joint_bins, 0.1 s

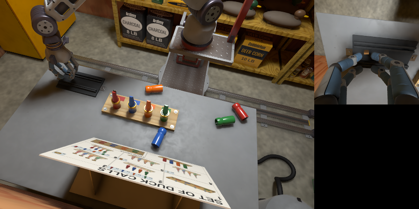R joints 50 47 76 3 55 -149, 737 -515 914, 6 0 -100, -13 99 -1, 19, tips 18 -18 147, 18 18 147, -18 18 146, -18 -18 146. Torso joints 399. Camera 1188 -26 1583, -52 -8 -85, -26 96 6

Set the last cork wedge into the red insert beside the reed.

128 129 128 128 127 128 40 128 128 128 128 128 128 128 128 128 128 128 128 128
